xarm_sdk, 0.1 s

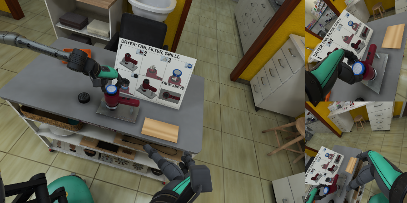R 483 -147 379, 25 83 -50, 78 -48 -39, 96, tips 15 -12 123, 21 106 124, 4 106 125, -13 107 122, -28 104 102. L 513 265 177, 5 1 -100, -100 -6 -5, 44, tips 15 -16 125, 24 -75 125, 6 -76 125, -10 -43 56, -22 -42 51. Base. Camera 322 -208 760, 44 44 -79, 83 -53 16
right.set_servo_cartesian([483.2, -146.6, 379.4, -142.1, -50.3, 27.5])
right.set_gripper_position(850)
right.move_thumb(15.0, -12.0, 123.1)
right.move_index(21.1, 105.6, 124.2)
right.move_middle(4.0, 106.3, 125.3)
right.move_ring(-12.5, 106.7, 121.6)
right.move_little(-28.1, 104.4, 102.2)
left.set_servo_cartesian([513.0, 265.1, 177.1, -177.4, 0.4, -86.4])
left.set_gripper_position(392)
left.move_thumb(14.8, -16.2, 124.6)
left.move_index(24.0, -75.0, 125.5)
left.move_middle(6.0, -75.9, 125.5)
left.move_ring(-10.0, -43.2, 55.7)
left.move_little(-21.9, -41.7, 50.6)
base.move(0.0, 0.0, 0.0)

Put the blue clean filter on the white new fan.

right.set_servo_cartesian([483.0, -146.3, 379.5, -142.1, -50.4, 27.6])
left.set_servo_cartesian([514.5, 265.0, 174.8, -180.1, 0.2, -86.4])
left.set_gripper_position(263)
left.move_thumb(15.2, -29.4, 122.6)
left.move_index(22.8, -69.0, 124.7)
left.move_middle(7.0, -69.9, 124.4)
left.move_ring(-10.2, -43.4, 55.6)
left.move_little(-21.1, -40.9, 51.0)
base.move(-0.1, 0.0, 0.0)
